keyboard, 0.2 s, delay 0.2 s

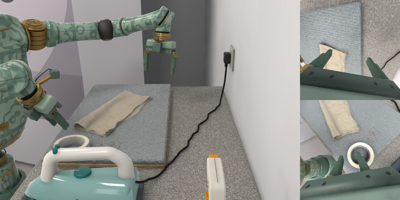R -282 415 894, 33 84 44, 81 0 -59, 40. L 23 392 1327, -11 99 -12, 91 5 -42, 106. Camera 527, -1 37 93, 100 4 0

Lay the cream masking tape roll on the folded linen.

R> a4 f2 s3 z3 L> d1 w2 z4
